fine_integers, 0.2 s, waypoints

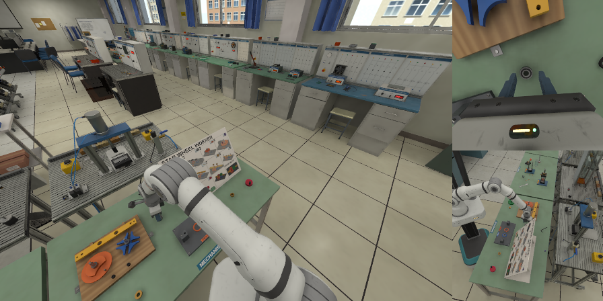R 349 580 41, -6 9 -99, 79 61 0, 47. Base. Camera 7 161 835, 75 10 -65, 13 -99 0
34900,58012,4145,-13470,-27345,-767,4689,0,0,0

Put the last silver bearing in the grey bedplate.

34867,57920,3841,-13497,-27333,-790,4689,4,-1,2
